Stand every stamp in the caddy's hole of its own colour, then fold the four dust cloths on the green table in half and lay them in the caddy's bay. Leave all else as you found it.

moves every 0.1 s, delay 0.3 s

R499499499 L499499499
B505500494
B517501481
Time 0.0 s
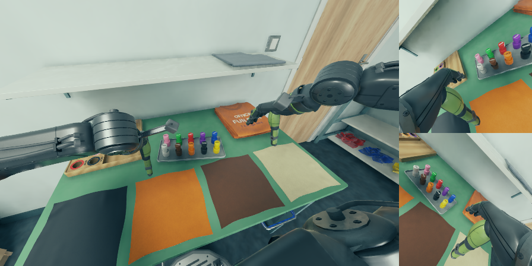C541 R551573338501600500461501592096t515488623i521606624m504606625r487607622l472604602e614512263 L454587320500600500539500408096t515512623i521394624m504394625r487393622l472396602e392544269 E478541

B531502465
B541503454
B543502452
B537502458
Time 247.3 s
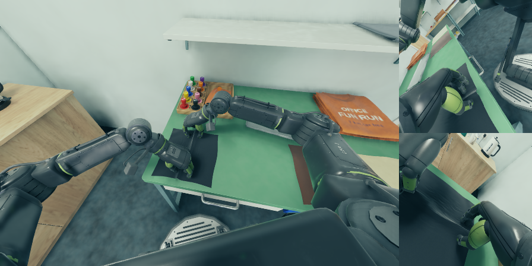C550 R490621348500600501402500520027t515519624i524561626m507561626r490540566l478539560e584575316 L480621303501600500402501519026t515473624i524424626m506442626r490460566l478461560e392582275 E488550

R502503499m500495500 Lt500494499m500506499
Ri500499500m500495500 Lt500493499m500506499
Rm500495500
Rt500503500 Lt500496500i500501499
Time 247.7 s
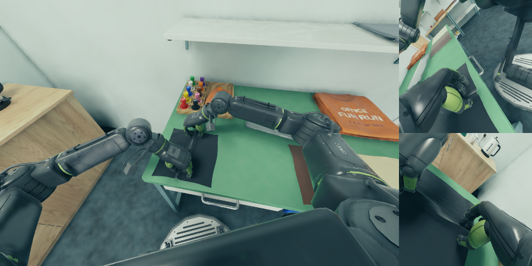C550 R490621348500600500402500520022t515519624i524560626m507554625r490540566l478539560e584575316 L480621303501600500402501519020t515471625i524424626m506448626r490460566l478461560e392582275 E488550

Rt501517497i498493497m499494496r500500499l501500499 Lm500502499
Rt503531492i497486495m498488493r500500497l501500497 Lt500496500
Rt504538485i497482492m498484489 Lt500495500
Rm498485491r500500497l501500497 Lt500496500
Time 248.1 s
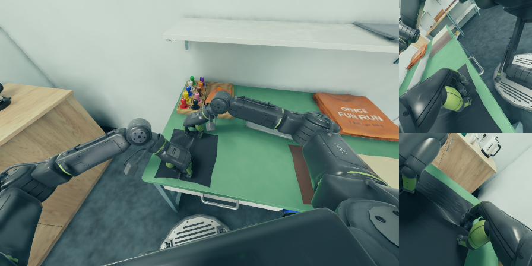C550 R490621348501600500402501520018t515521624i524558625m507549625r490540566l478539559e584575316 L480621303501600500402501520013t515466624i524425625m507451626r490460566l478461560e392582275 E488550

Rt502529487i497488495m498485492r500500497 Lt501489497i499505500m498507497r500500499l500500499
Rr500500497l501500498 Lt503475489i498513498m497514492r500500497l501500497
Rt502530486i498486494m498485491r500500497l500500498 Lt505463481i498518496m497520488
Rt502531486i501485494r500500497l500500498 Lt505463480i499515495m497520487r500500497l501499497
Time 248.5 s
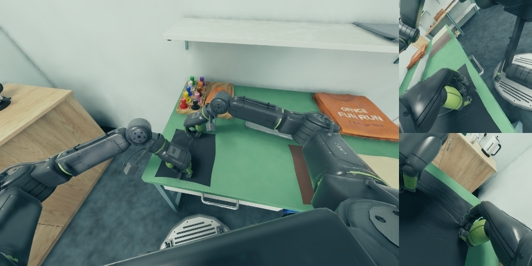C550 R490622348501600500402501520000t518534622i523549622m506546623r490540562l479539556e584575315 L480621303501600500402501519011t515464625i524426625m507451626r490460566l478461560e392582275 E488550

Ri501485494l500501498 Li499508498r500500497l501500497
Rt501532485i499485494r500501498 Lm497520488r500500497l501500498
R501502498t500534484i496485493l500501499 Lr500500497l500500498
Rl500501499 Lt505464481i500505498r500500497l500500498
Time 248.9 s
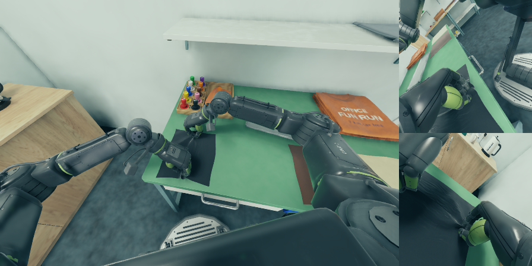C550 R490622348501600500402501520000t519534623i522548623m506544624r490540559l479539553e584575315 L480621303501600501402501520000t515461624i522442622m507451626r490460563l479460556e392582275 E488550

Ri496485493r499501499 Ll500500498
Rl500501499 Lr500499498l500499498
Rt500536483i496485492r500501499 Lr500499498
Ri495485492r500501499
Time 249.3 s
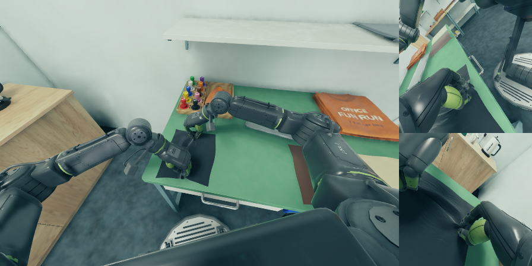C550 R490622348501600500402501520000t520533623i522547624m506543623r490541557l479541552e584575315 L480621303501600501402501520000t516460624i522442622m506451626r490460559l479460553e392582275 E488550

Rr500502499 Lr500499499l500499499
hold
Ri495484492 Lr499499499
Lr499499499
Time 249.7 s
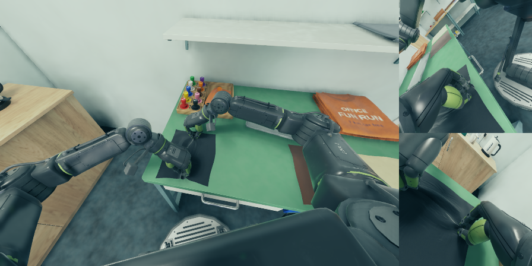C550 R490622348501600500402501520000t520533624i523547624m506543623r490542556l478542551e584575316 L480621303501600501402501520000t516459624i523441622m506450626r490459557l478459552e392582275 E488550

Lr500498499
Rt500537482
hold
hold
hold
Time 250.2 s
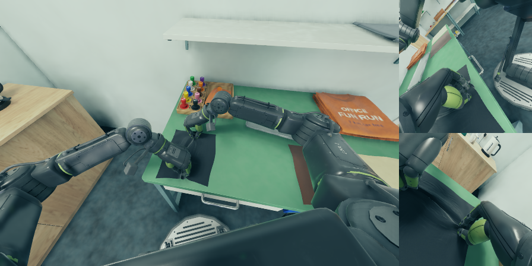C550 R490622348501600500402501520000t520532624i523546624m506542623r490543556l478542551e584575315 L480621303501600501402501520000t516459624i523441622m506450626r490457556l478459551e392582275 E488550

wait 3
R501500499 L500500498499500500500
R501497498 L500497498
R501493498500500501500 L500493498499500499500m497521487
R501488499t500537482 L500489498
R501483499501502502500 L499486499499499498500
R501480499501503503500 L499483499499498497500
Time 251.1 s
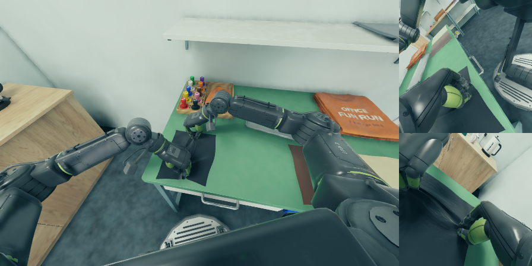C550 R491621347501600500402501520000t520533624i523546624m506542623r490543556l478542551e584575315 L480619303501600500402501520000t518456623i523440623m506450627r490457556l478459551e392582275 E488550

R501480500501503504500 L498482498499498496500
R501480500502503505500 L499481498499498496500
R502479500502504506500 L499481498499498495500
R503479500502504507500 L499481498499498494500
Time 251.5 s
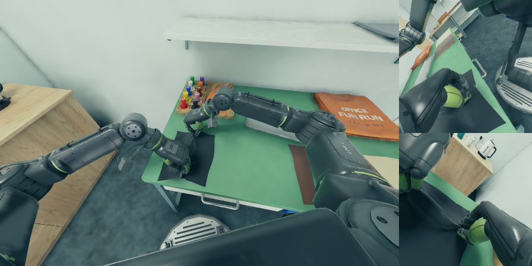C550 R491614347497600500403497523000t520533624i523546624m506542623r490543556l478542551e586573315 L480613303506600499402506517000t518455623i523440623m506450627r490457556l478459551e391580274 E488550

R502479500503505508500 L498482499498497492500
R502480500503506508500 L498482499498496491500
R503479499504507509500 L498482498499496490500
R503479499504508510500 L498482498499496489500
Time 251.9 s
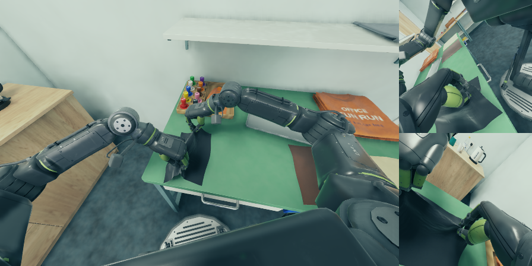C550 R491605347487599504405486529000t520533624i523547624m506542623r490543556l478542551e591572313 L480605303515599497402515514000t518455623i523440623m506450627r490457556l478459551e388579272 E488550

R503481499505508511500 L498483498498496489500
R503482499505508511500 L497483498498495489500
R503483499505507511500 L498485498499495489500
R502485498505506509500 L498488498500496491500
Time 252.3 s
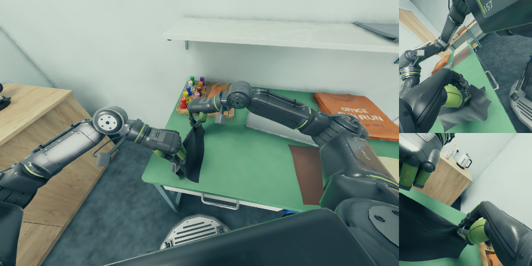C550 R491597347474596512412471538000t520533624i523547624m506542623r490543556l478542551e596572309 L479597303530595497405530507000t518455623i523440623m506450627r490457556l478459551e385580267 E488550

R502489499504505507500 L499492498500498493500
R502492500503504505500 L499494498500498495500
L499496499499499497500
hold
